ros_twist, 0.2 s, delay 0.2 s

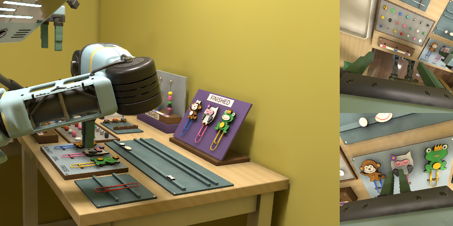R 418 -103 31, 0 1 -100, -7 -100 -1, 13. L 425 193 264, 0 0 -100, 0 -100 0, 110. Base. Camera -38 -1115 346, 57 80 -20, 82 -57 5

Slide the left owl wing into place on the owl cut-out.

right_twist: {linear: {x: 0.002, y: 0.003, z: -0.019}, angular: {x: 0.00, y: 0.00, z: 0.00}}
right_gripper: {position: 0.009}
left_twist: {linear: {x: 0.000, y: 0.000, z: 0.000}, angular: {x: 0.00, y: 0.00, z: 0.00}}
left_gripper: {position: 0.110}
cmd_vel: {linear: {x: 0.000, y: 0.000}, angular: {z: 0.00}}
